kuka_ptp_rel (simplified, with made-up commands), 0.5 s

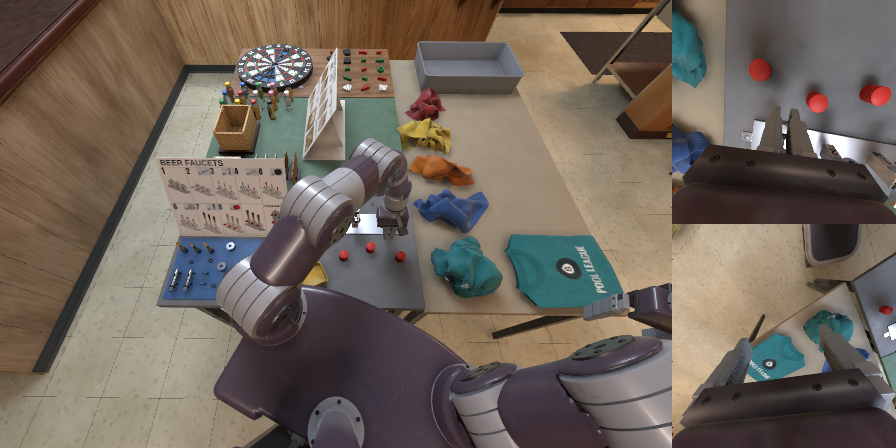R joints 43 20 4 114 0 41 -43, 323 -434 360, 0 0 -100, 0 100 0, 94. L joints -15 64 25 62 13 35 29, 479 48 78, -13 -9 -99, -42 91 -3, 12. Torso joints 918. Base. Head 25 60. Camera 3 27 921, 45 21 -87, 42 -91 0

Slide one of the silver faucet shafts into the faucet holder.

R: PTP_REL {A1 -0.04, A2 -0.03, A3 0.00, A4 0.02, A5 -0.01, A6 0.01, A7 0.05}
L: PTP_REL {A1 0.57, A2 1.04, A3 -0.93, A4 -1.13, A5 -0.39, A6 1.28, A7 0.98}
L: GRIP(8.7)
